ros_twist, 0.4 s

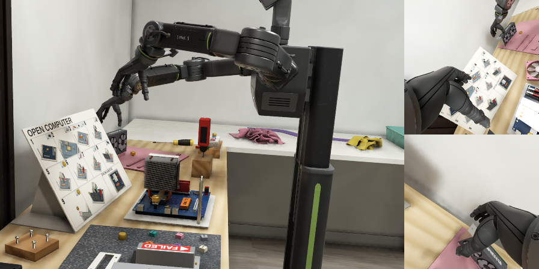R 663 -118 183, 0 1 -100, 100 -10 0, 68, tips 12 -2 104, 18 79 105, 4 79 105, -10 80 102, -23 77 91. L 494 296 350, 0 0 -100, -87 50 0, 81, tips 13 10 103, 18 -89 104, 3 -90 105, -11 -90 102, -24 -88 86. Base. Camera 244 1589 513, 3 -98 -20, -100 -5 6

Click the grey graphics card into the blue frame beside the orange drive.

right_twist: {linear: {x: 0.025, y: -0.209, z: -0.027}, angular: {x: -0.01, y: 0.01, z: -0.31}}
right_gripper: {position: 0.053}
right_thumb: {thumb_x: 0.000, thumb_y: 0.013, thumb_z: 0.001}
right_index: {index_x: 0.000, index_y: -0.001, index_z: 0.002}
right_middle: {middle_x: 0.000, middle_y: 0.000, middle_z: 0.000}
right_ring: {ring_x: 0.000, ring_y: -0.002, ring_z: 0.000}
right_little: {little_x: 0.000, little_y: 0.000, little_z: 0.000}
left_twist: {linear: {x: 0.000, y: -0.002, z: 0.000}, angular: {x: 0.00, y: 0.00, z: 0.00}}
left_gripper: {position: 0.081}
left_thumb: {thumb_x: 0.000, thumb_y: 0.000, thumb_z: 0.000}
left_index: {index_x: 0.000, index_y: 0.000, index_z: 0.000}
left_middle: {middle_x: 0.000, middle_y: 0.000, middle_z: 0.000}
left_ring: {ring_x: 0.000, ring_y: 0.000, ring_z: 0.000}
left_little: {little_x: 0.000, little_y: 0.000, little_z: 0.000}
cmd_vel: {linear: {x: 0.000, y: 0.000}, angular: {z: 0.000}}
